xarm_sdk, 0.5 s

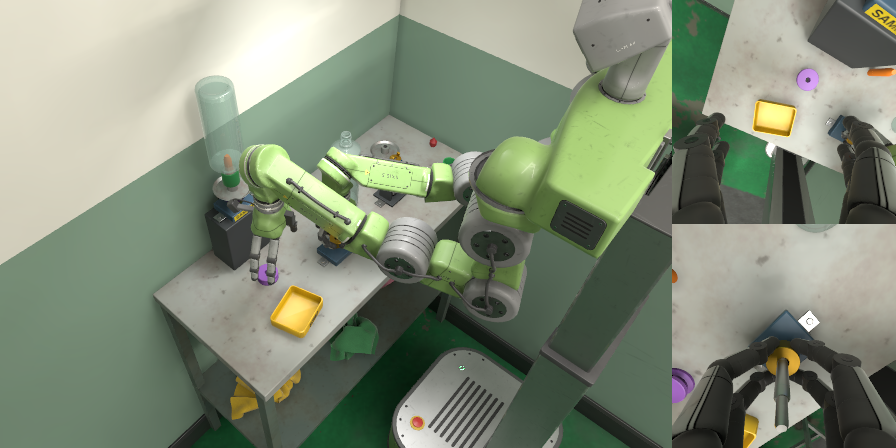R 486 137 51, -1 0 -100, -67 -75 0, 11, tips 21 -12 145, 18 15 146, -18 10 145, -18 -12 145. L 486 344 201, 0 0 -100, 44 -90 0, 126, tips 18 74 147, 18 -74 147, -18 -74 147, -18 74 147. Base. Camera -117 832 1178, 43 -49 -76, -75 -67 1
right.set_servo_cartesian([486.3, 136.5, 50.7, 179.7, 0.2, -41.8])
right.set_gripper_position(72)
right.move_thumb(21.2, -11.8, 145.1)
right.move_index(18.4, 14.9, 145.9)
right.move_middle(-18.4, 9.9, 144.8)
right.move_ring(-18.4, -11.5, 145.0)
left.set_servo_cartesian([486.0, 344.3, 201.2, 180.0, 0.0, 25.9])
left.set_gripper_position(850)
left.move_thumb(18.4, 74.0, 146.6)
left.move_index(18.4, -74.1, 146.5)
left.move_middle(-18.4, -74.1, 146.5)
left.move_ring(-18.4, 74.1, 146.5)
base.move(0.0, 0.0, 0.0)

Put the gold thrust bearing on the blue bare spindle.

right.set_servo_cartesian([485.9, 136.8, 36.6, 180.0, 0.2, -41.7])
right.set_gripper_position(2)
right.move_thumb(18.6, 6.8, 135.5)
right.move_index(18.4, -16.7, 128.9)
right.move_middle(-18.4, -16.1, 129.9)
right.move_ring(-18.4, 15.7, 130.0)
left.set_servo_cartesian([485.7, 344.5, 201.2, 180.0, 0.0, 25.9])
base.move(-0.1, -0.1, 0.0)
